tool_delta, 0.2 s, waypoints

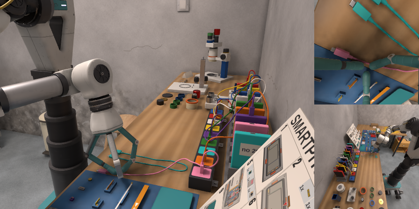R -100 420 520, 21 96 -20, 95 -25 -20, 12, tips 0 -12 167, 11 7 168, -11 6 168. Base. Camera 409, 0 36 93, 100 1 0

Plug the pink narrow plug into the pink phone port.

R506499507500500500499t500500501i500500500m500500500 B500500500
